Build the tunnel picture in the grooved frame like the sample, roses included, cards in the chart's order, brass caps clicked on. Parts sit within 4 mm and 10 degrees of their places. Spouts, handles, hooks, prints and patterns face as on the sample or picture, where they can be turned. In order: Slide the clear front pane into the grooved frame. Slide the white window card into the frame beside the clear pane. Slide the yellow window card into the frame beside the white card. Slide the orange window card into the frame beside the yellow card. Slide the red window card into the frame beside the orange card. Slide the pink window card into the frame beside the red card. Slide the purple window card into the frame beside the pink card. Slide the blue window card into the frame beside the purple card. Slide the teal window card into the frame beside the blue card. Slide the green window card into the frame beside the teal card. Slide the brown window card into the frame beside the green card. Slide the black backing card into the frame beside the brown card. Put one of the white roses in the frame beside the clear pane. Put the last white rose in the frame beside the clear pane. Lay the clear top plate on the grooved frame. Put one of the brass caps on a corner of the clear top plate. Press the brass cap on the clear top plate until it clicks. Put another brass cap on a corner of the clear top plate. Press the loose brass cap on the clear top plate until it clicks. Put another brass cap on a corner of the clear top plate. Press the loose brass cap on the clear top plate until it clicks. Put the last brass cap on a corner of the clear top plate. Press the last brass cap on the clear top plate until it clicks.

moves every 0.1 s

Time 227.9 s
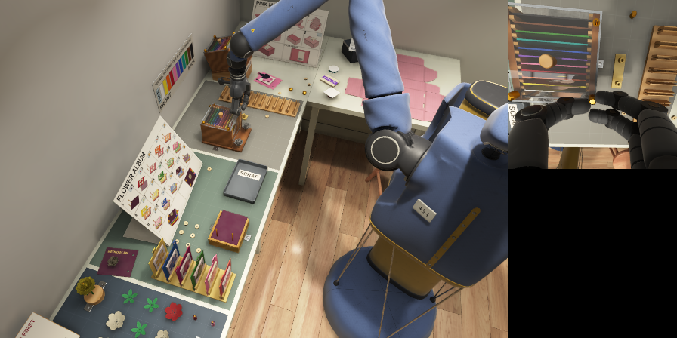C552 R486769547501600503530496595001t500485659i515513661m485505658e579618540

Rt500498500i500502500m500502500
Rt500497500i500503500m500503500
Rt500496499i500504499m500505500
Rt500496500i500505500m500509501
Rt500498500i500502500m500509502
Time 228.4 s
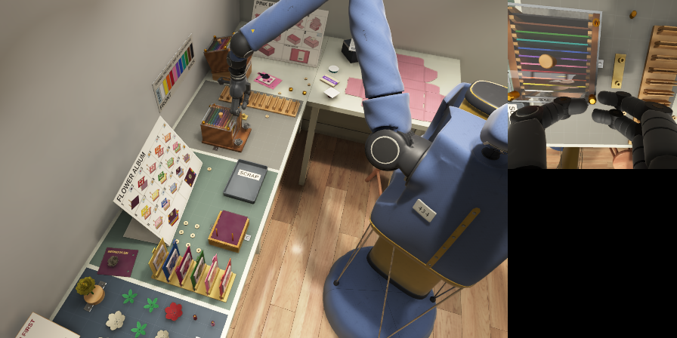C552 R486769547501600503530496595012t500480659i515518661m485512658e579618540

Ri500501500
Rt500501500m500504501
hold
R501498499i500499499
R501496499
R501493499
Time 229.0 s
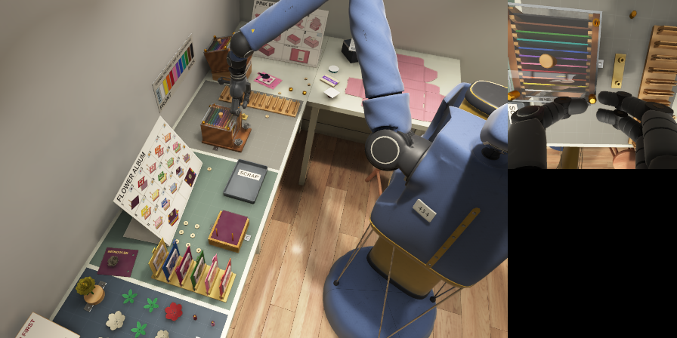C552 R486769547501600503530496595014t500481659i515518660m485517660e579617540

R500489499499500501500
R500488505498500501500
R499492515497500501500
R499499516
R499504509
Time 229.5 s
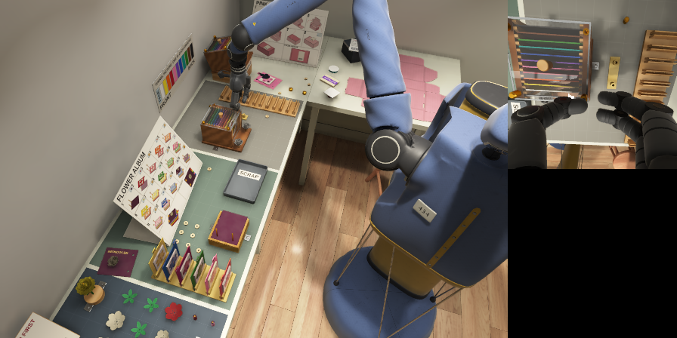C552 R486765552500600500530500595014t500481659i515517660m485517660e582617541

R501507501
R501506498
R501508499500500500500t500499501
R501510499
R501511500
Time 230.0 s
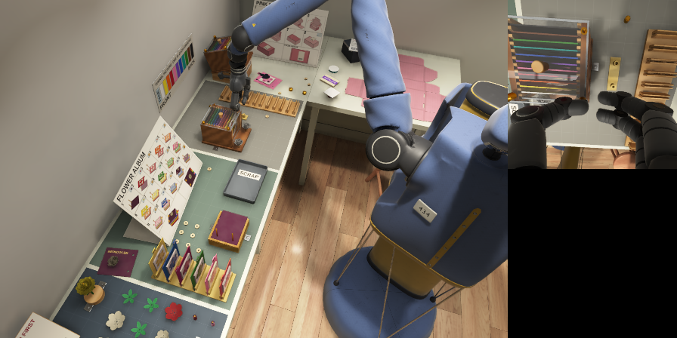C552 R486767552499600499530501595011t500483655i515517660m485517660e581619542

R501512500t500497505
R501512501t500496506
Rt500495508
Rt500495509
Rt500494510
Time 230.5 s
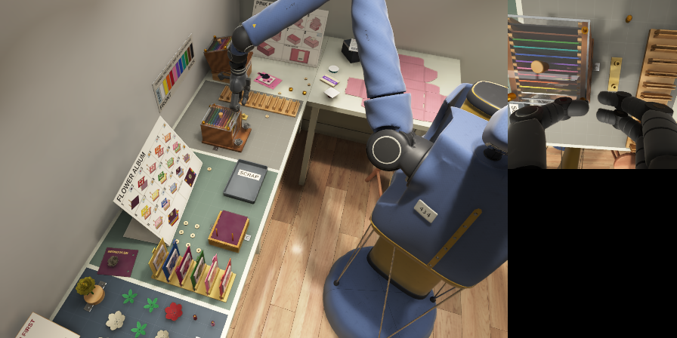C552 R486768552499600498530502595011t500483653i515517660m485517660e581619543

hold
R502505501t500493511
R502495501t500493511e498499498
R498485502502504499500t500491511i500502500m500502500e499497497
R493477505502511499500t500492507
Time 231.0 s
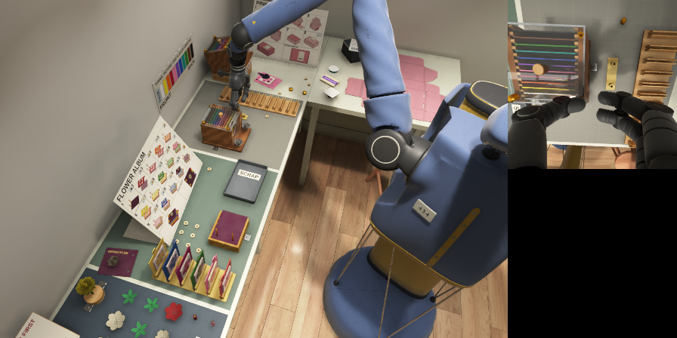C552 R485764553500600499534501594019t500476665i515518660m485518660e582618542

R486474510501516500500t500497500
R480480515501518500500t500503494
R476489519501519500500t500505493
R474499520500519500500
R473505521500518500500t500502498
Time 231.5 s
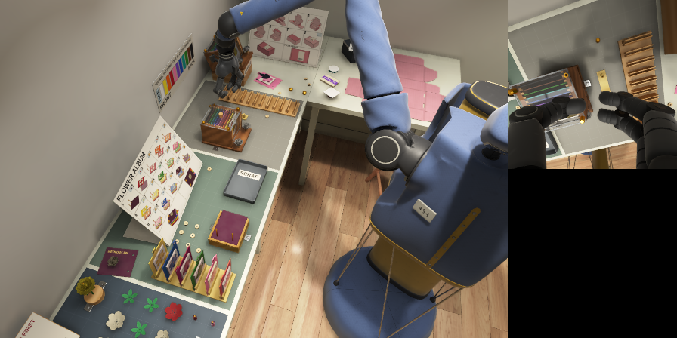C552 R473758563500600499564501577018t500479659i515519660m485519660e576621542

R475511520501518500500
R477515518501518500500
R478518517501518501500
R479519517501518501500
R480521516501518500500e473533512
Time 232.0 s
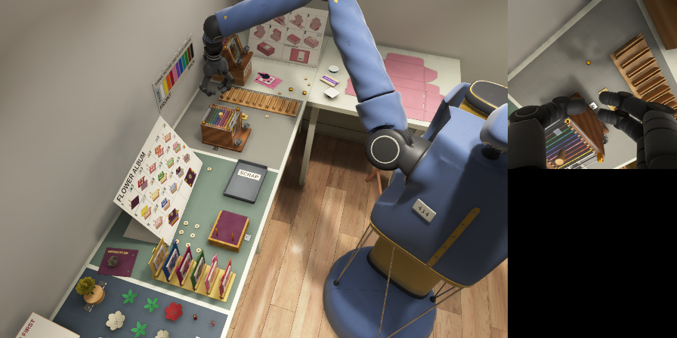C552 R460768573500600499586500551017t500479659i515519660m485519660e563633547

R480523514501518500500
R481525513501519501500
R484526512501519501500
R487527511501518500500
R490527508501517500500
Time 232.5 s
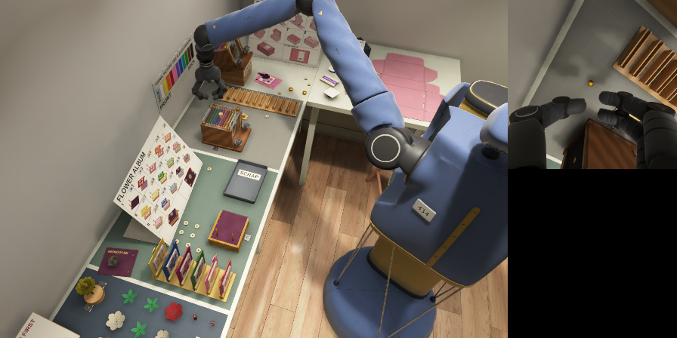C552 R451782580500600499598500519017t500479659i515519660m485519660e553648552

R492525505501516501500
R496520503501513501500
R499514501
R500508500
R500503500
